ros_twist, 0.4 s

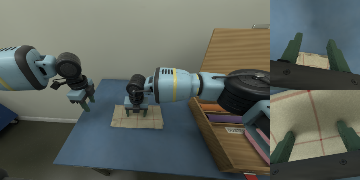R 488 24 14, 0 0 -100, 4 -100 0, 80. L 467 252 100, -1 0 -100, 100 1 -1, 46. Base. Head 5 42. Camera 206 7 449, 74 6 -67, 9 -100 0

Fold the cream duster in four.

right_twist: {linear: {x: 0.000, y: -0.002, z: -0.001}, angular: {x: -0.01, y: -0.01, z: 0.00}}
right_gripper: {position: 0.067}
left_twist: {linear: {x: 0.000, y: 0.000, z: 0.000}, angular: {x: 0.00, y: 0.00, z: 0.00}}
left_gripper: {position: 0.046}
cmd_vel: {linear: {x: 0.000, y: 0.000}, angular: {z: 0.000}}
head: {pan: 0.00, tilt: 0.00}
